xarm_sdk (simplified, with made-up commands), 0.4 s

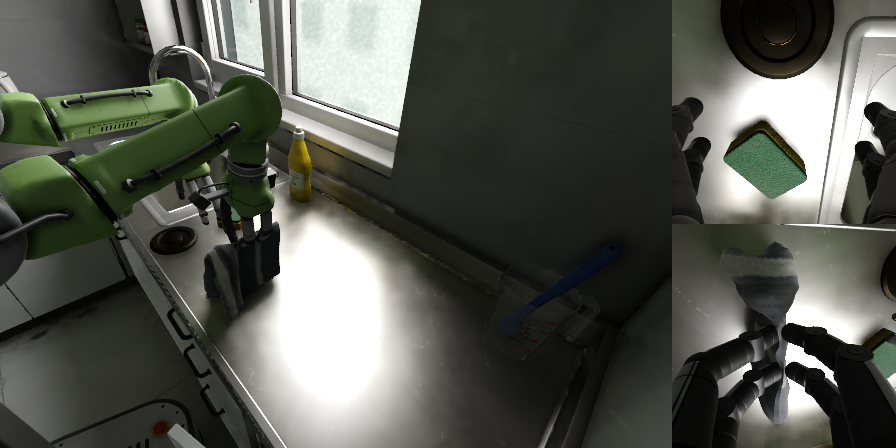R 456 41 144, -9 22 -97, -30 92 24, 0, tips 18 -10 146, 18 6 147, -18 8 148, -18 -8 147. L 400 307 72, 0 0 -100, -26 96 0, 126, tips 18 72 147, 18 -72 146, -18 -72 146, -18 72 146. Camera 380 -439 513, 40 71 -59, 89 -46 5
right.set_servo_cartesian([455.9, 41.3, 143.7, 166.3, -1.2, -161.8])
right.set_gripper_position(1)
right.move_thumb(18.0, -10.1, 146.3)
right.move_index(18.4, 6.1, 147.3)
right.move_middle(-18.4, 8.0, 147.6)
right.move_ring(-18.4, -8.2, 147.1)
left.set_servo_cartesian([399.9, 307.5, 71.7, 179.8, 0.1, -164.7])
left.set_gripper_position(850)
left.move_thumb(18.2, 71.6, 146.6)
left.move_index(18.4, -72.2, 146.3)
left.move_middle(-18.4, -72.2, 146.4)
left.move_ring(-18.4, 71.5, 146.4)

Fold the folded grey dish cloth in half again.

right.set_servo_cartesian([473.8, -14.9, 95.0, 162.9, -1.2, -161.7])
right.set_gripper_position(0)
right.move_thumb(18.1, 1.6, 141.0)
right.move_index(18.4, -12.1, 138.0)
right.move_middle(-18.4, -12.1, 138.0)
right.move_ring(-18.4, 11.1, 138.0)
left.set_servo_cartesian([399.9, 308.0, 72.0, 179.8, 0.1, -164.7])
left.move_index(18.4, -71.7, 146.2)
left.move_middle(-18.4, -71.7, 146.3)
left.move_ring(-18.4, 71.8, 146.3)
